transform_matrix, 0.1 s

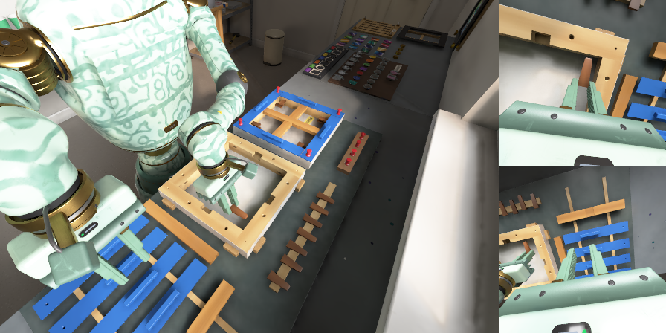R 527 -361 234, 21 -1 -98, 0 -100 1, 26. L 518 -134 72, 25 -1 -97, -1 -100 0, 19. Base. Camera 720 -350 562, -36 54 -76, 82 57 1
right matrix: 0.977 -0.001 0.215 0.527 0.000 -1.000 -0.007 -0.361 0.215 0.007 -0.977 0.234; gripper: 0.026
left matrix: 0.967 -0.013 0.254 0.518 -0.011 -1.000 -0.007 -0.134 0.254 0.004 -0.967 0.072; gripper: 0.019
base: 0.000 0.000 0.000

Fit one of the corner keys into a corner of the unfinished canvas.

left matrix: 0.967 -0.013 0.254 0.518 -0.011 -1.000 -0.007 -0.134 0.254 0.004 -0.967 0.066; gripper: 0.000
